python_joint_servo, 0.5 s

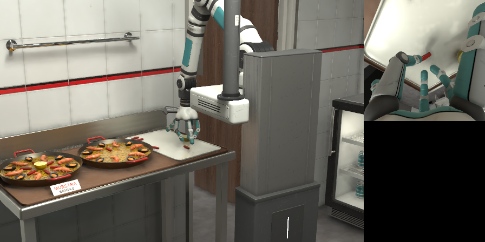R joints -6 45 119 1 16 95, 486 47 60, 0 0 -100, 0 -100 0, 27, tips 0 -22 147, 113 -37 129, 13 17 146, -13 18 147, -113 -37 129. Torso joints 889. Base. Camera -1373 1090 705, 85 -46 -26, -48 -88 0
arm.servo_j([-0.106, 0.783, 2.076, 0.014, 0.280, 1.662])
arm.gripper.move(0.027)
arm.move_thumb(0.000, -0.022, 0.147)
arm.move_index(0.113, -0.037, 0.129)
arm.move_middle(0.013, 0.017, 0.146)
arm.move_ring(-0.013, 0.018, 0.147)
arm.move_little(-0.113, -0.037, 0.129)
torso.move(0.889)
base.move(0.000, 0.000, 0.000)

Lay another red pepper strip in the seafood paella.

arm.servo_j([-0.106, 0.885, 2.030, 0.014, 0.225, 1.671])
arm.gripper.move(0.017)
arm.move_thumb(0.000, -0.016, 0.147)
arm.move_index(0.113, -0.036, 0.129)
arm.move_middle(0.010, 0.013, 0.146)
arm.move_ring(-0.010, 0.014, 0.147)
arm.move_little(-0.114, -0.036, 0.128)
